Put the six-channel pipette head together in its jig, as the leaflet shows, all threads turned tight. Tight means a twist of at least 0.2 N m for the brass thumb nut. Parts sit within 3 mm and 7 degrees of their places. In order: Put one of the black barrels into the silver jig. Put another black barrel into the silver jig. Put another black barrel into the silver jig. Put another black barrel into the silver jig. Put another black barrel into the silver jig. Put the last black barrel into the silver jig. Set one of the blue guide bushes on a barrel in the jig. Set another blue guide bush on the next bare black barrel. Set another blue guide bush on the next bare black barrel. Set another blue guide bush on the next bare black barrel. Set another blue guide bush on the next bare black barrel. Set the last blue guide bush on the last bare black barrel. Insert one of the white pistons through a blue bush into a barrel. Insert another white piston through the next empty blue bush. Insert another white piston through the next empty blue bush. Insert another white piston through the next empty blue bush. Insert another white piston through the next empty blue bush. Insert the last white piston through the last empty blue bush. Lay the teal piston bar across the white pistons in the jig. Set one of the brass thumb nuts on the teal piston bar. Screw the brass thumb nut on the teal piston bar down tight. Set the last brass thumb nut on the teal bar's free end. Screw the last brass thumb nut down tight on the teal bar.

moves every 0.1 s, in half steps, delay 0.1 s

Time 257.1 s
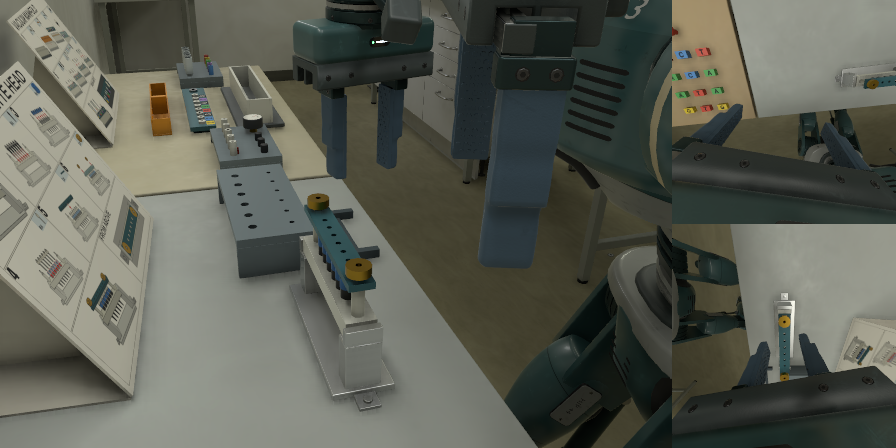C527 R505557383500600500413500451041e524483453 L517534320500600500506500600110e579496280

hold
hold
hold
hold
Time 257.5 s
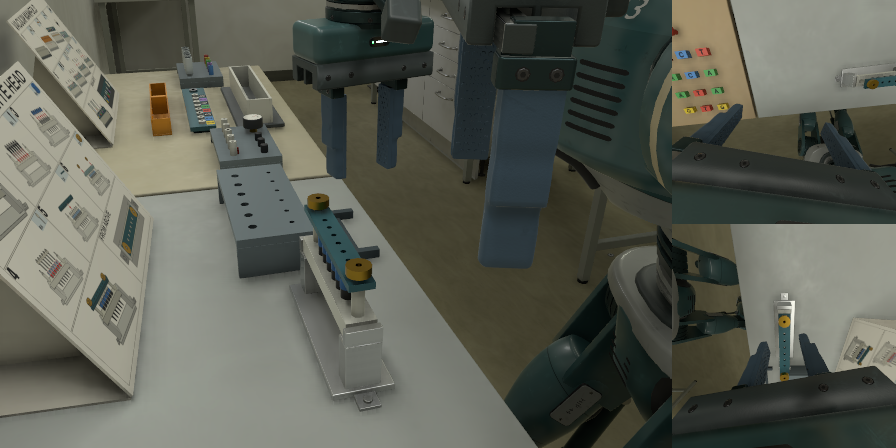C527 R505557383500600500413500451041e524483453 L517534320500600500506500600110e579496280

hold
hold
hold
hold
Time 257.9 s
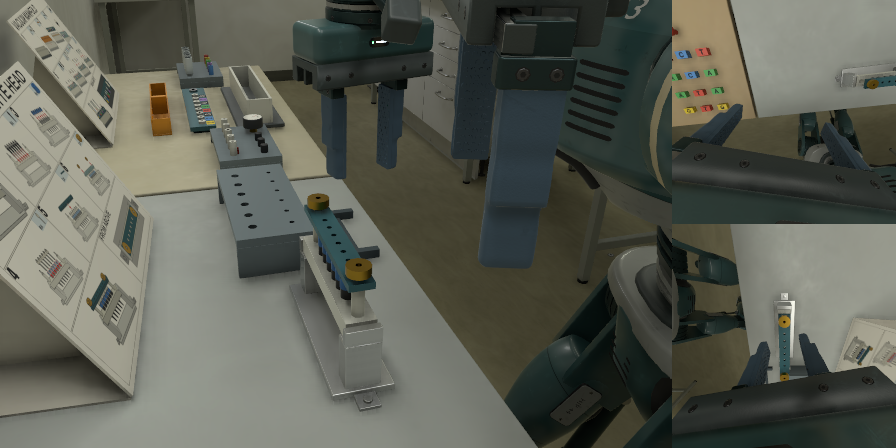C527 R505557383500600500413500451041e524483453 L517534320500600500506500600110e579496280

done
